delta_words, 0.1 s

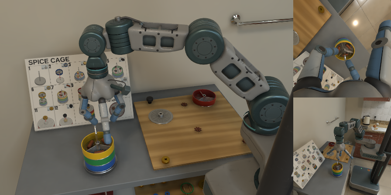R -143 532 667, 0 100 -2, -97 0 -23, 37, tips 0 -28 158, 123 0 139, 0 28 158, -123 0 139. Base. Camera 744, -1 56 83, 100 1 0

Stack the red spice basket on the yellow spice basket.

R right 39 up 4 away 36 tipaway 1 cw 1 close 1t500499500i500500500m500500500r499500499 B500500500
